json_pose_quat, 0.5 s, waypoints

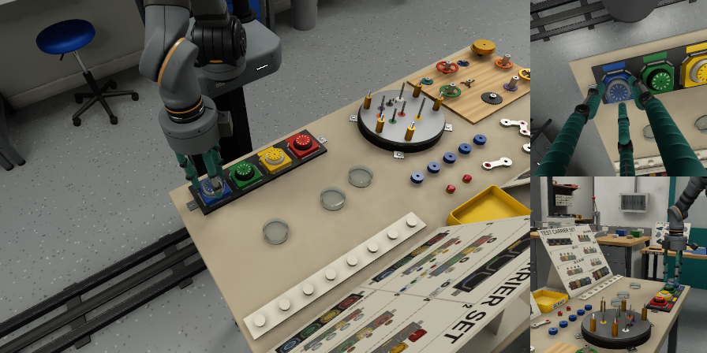R 426 -183 47, -1 1 -100, -50 86 1, 50. Base. Camera 906 -279 616, -58 27 -77, 51 86 -8
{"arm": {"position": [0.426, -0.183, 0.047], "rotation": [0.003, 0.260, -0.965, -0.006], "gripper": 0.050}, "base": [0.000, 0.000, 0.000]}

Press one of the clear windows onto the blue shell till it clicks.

{"arm": {"position": [0.426, -0.183, 0.043], "gripper": 0.060}}
